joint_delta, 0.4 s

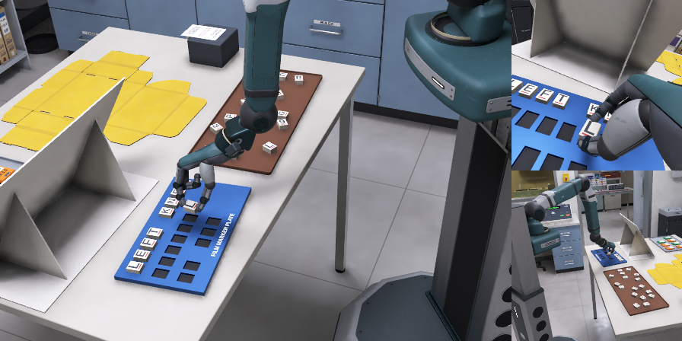R joints 6 66 109 -40 40, 612 -24 52, 28 36 -89, 80 -60 1, 13, tips 15 26 124, 16 64 125, 7 45 63. Torso joints 788. Base. Camera 689 1049 937, -16 -78 -61, -97 23 -5

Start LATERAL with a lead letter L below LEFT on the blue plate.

R388543331636480487t501513497i501488497m500500501 B500500500
